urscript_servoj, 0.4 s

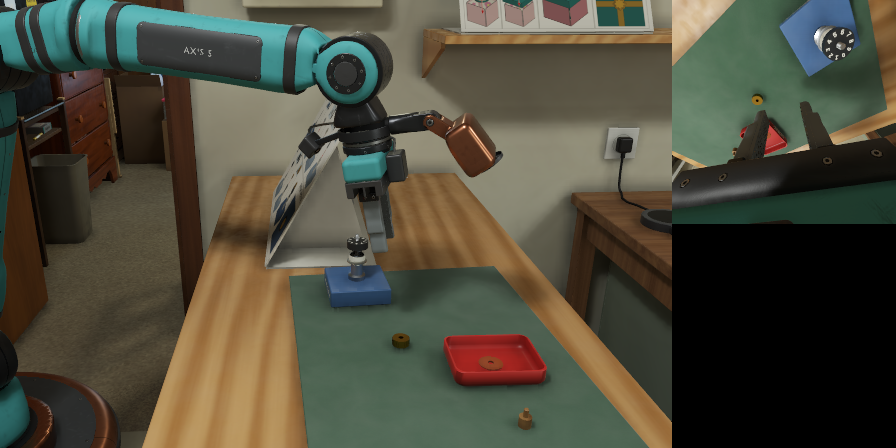R joints 6 13 82 1 74 -1, 829 -73 138, 18 0 -98, 8 100 1, 40. Base. Camera 901 -863 450, -16 92 -35, 99 17 0
servoj([0.0992, 0.2273, 1.4390, 0.0160, 1.2901, -0.0227])
rq_move(162)
set_base([0.000, 0.000, 0.0000])

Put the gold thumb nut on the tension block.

servoj([0.1644, 0.3685, 1.3452, -0.0013, 1.4097, -0.0078])
rq_move(169)
